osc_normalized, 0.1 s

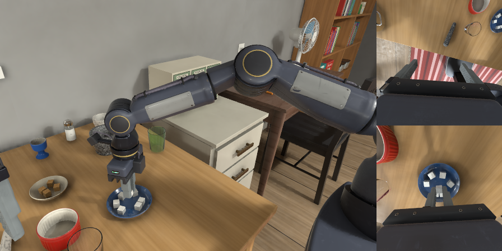R 622 50 54, 0 0 -100, 36 -93 0, 16. L 461 399 320, 0 0 -100, 0 -100 0, 110. Base. Camera 232 383 529, 47 -74 -48, -83 -55 4

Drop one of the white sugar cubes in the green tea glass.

[0.026, -0.054, 0.111, 0.001, -0.022, -0.013, 0.79, 0.000, 0.000, 0.000, 0.000, 0.000, 0.000, -1.00, 0.000, 0.000, 0.000]
